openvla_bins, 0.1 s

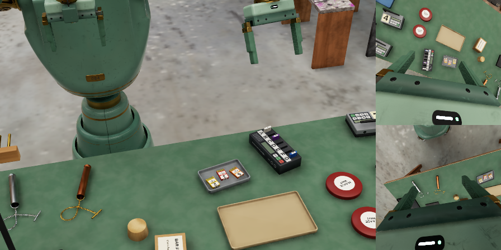R -269 -202 1220, 4 77 63, 99 -12 8, 110. L 207 -167 1163, 19 97 15, -92 23 -33, 110. Camera 1801, -4 -77 -63

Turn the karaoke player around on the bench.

128 128 128 128 128 128 255 131 128 129 131 127 125 255
